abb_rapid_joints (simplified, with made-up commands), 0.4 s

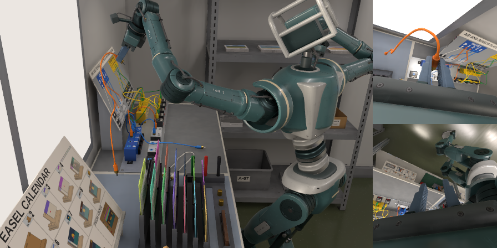R joints 76 110 -30 133 141 -107 -48, 187 -329 350, 3 28 -96, -100 3 -3, 32. L joints 126 60 -84 79 79 -102 -119, 516 455 479, 53 20 -82, 67 -69 27, 14. Torso joints 381. Base. Camera -564 1226 807, 63 -66 -41, -71 -70 2
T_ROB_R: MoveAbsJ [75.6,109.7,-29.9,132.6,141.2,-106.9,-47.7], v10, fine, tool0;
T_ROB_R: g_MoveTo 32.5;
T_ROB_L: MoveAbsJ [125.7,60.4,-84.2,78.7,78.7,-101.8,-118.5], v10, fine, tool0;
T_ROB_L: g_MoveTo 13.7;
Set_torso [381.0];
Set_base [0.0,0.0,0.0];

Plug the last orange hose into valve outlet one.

T_ROB_L: MoveAbsJ [126.9,61.0,-85.0,83.2,73.9,-100.8,-138.0], v50, fine, tool0;
T_ROB_L: g_MoveTo 6.8;
